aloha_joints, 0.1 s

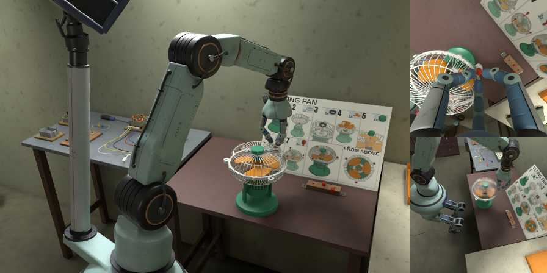R joints 7 14 88 2 66 56, 489 -55 204, 0 0 -100, 46 -89 0, 15, tips 0 -15 146, 14 8 146, -14 8 146. Torso joints 130. Base. Camera -505 -633 797, 66 60 -45, 65 -76 -5
[0.118, 0.246, 1.543, 0.029, 1.152, 0.970, 0.11, 0.000, -0.015, 0.146, 0.014, 0.008, 0.146, -0.014, 0.008, 0.146, 0.130, 0.000, 0.000, 0.000]

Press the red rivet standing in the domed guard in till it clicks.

[0.118, 0.243, 1.536, 0.029, 1.163, 0.970, 0.12, 0.000, -0.017, 0.147, 0.015, 0.008, 0.147, -0.014, 0.008, 0.146, 0.130, 0.000, 0.000, 0.000]
